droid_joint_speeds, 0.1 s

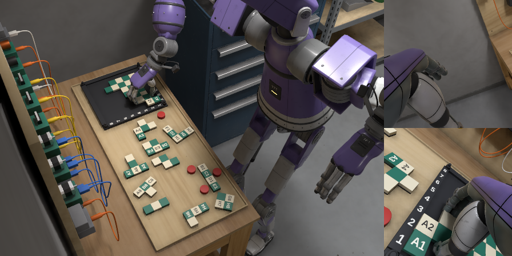R joints 42 100 -78 128 0 -35 99, 297 -403 41, 1 -2 -100, 98 -17 2, 51, tips 15 14 124, 24 79 125, 7 79 126, -10 42 56. L joints 83 108 -27 124 106 -85 24, 302 385 433, 0 0 -100, -100 0 0, 96, tips 15 12 123, 21 -106 124, 4 -106 125, -13 -107 122. Torso joints 500. Base. Camera 914 570 1260, -42 -47 -77, -76 65 2

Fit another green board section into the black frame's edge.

[0.00, -0.02, -0.02, -0.03, -0.04, 0.01, 0.03, 0.63, 0.000, 0.000, 0.000, 0.000, 0.000, 0.000, 0.000, 0.000, 0.000, 0.000, 0.000, 0.000, 0.00, 0.00, 0.00, 0.00, 0.00, 0.00, 0.00, 0.00, 0.000, 0.000, 0.000, 0.000, 0.000, 0.000, 0.000, 0.000, 0.000, 0.000, 0.000, 0.000, 0.000, 0.000, 0.000, 0.00]
